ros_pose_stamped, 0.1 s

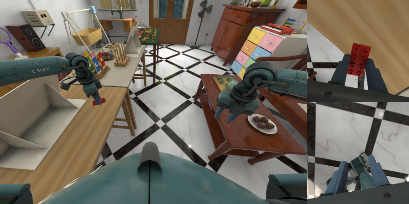R 359 -307 145, -1 0 -100, -45 -89 0, 39. L 502 280 124, 0 0 -100, 90 43 0, 31. Base. Head -1 46. Camera 111 -2 509, 69 -2 -72, -3 -100 0
right_pose: {position: {x: 0.3585, y: -0.3074, z: 0.1448}, orientation: {x: 0.973, y: -0.230, z: -0.003, w: 0.002}}
right_gripper: {position: 0.0386}
left_pose: {position: {x: 0.5020, y: 0.2797, z: 0.1241}, orientation: {x: 0.535, y: 0.845, z: 0.000, w: 0.002}}
left_gripper: {position: 0.0309}
base: {forward: 0.0000, left: 0.0000, turn_left: 0.000}
head: {pan: -0.026, tilt: 0.804}

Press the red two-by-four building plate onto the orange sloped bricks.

right_pose: {position: {x: 0.3579, y: -0.3073, z: 0.1453}, orientation: {x: 0.973, y: -0.230, z: -0.002, w: 0.001}}
left_pose: {position: {x: 0.5015, y: 0.2799, z: 0.1246}, orientation: {x: 0.535, y: 0.845, z: 0.000, w: 0.002}}
left_gripper: {position: 0.0001}
base: {forward: -0.0515, left: -0.0047, turn_left: -0.040}
